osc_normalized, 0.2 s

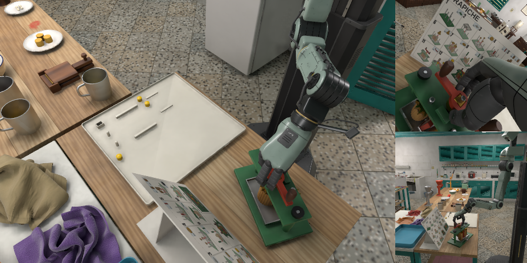R 504 320 166, 0 1 -100, 100 7 0, 40, tips 20 26 148, 31 85 150, 8 85 150, -13 52 67. Base. Camera 885 490 823, -36 -50 -79, -81 58 0

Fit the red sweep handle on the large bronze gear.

[-0.001, 0.000, 0.017, 0.000, 0.000, 0.000, 0.18, 0.000, -0.032, 0.005, 0.000, 0.035, 0.000, 0.000, 0.043, 0.004, 0.000, -0.007, 0.012, 0.000, 0.000, 0.000]
